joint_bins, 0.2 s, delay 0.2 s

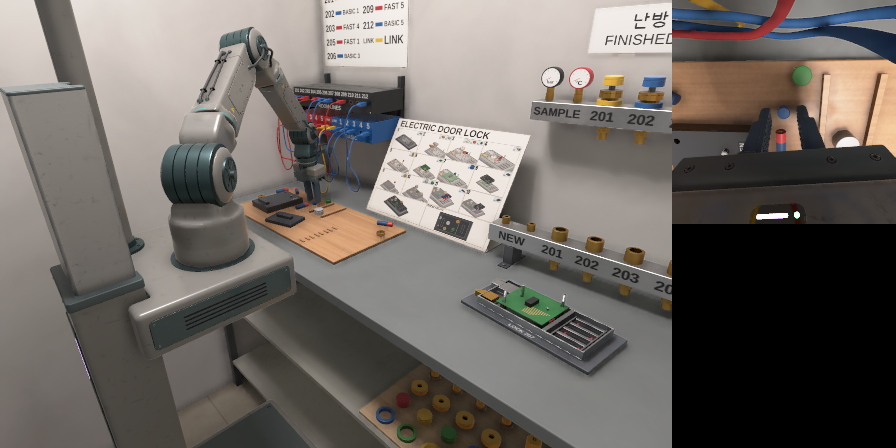R joints -43 52 -12 89 11 34 23, 555 331 33, 12 1 -99, 8 -100 0, 29. Torso joints 544. Base. Camera -220 -750 511, 57 72 -40, 77 -64 -5

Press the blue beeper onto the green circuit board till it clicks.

128 128 128 128 128 128 128 67 128 128 128 128
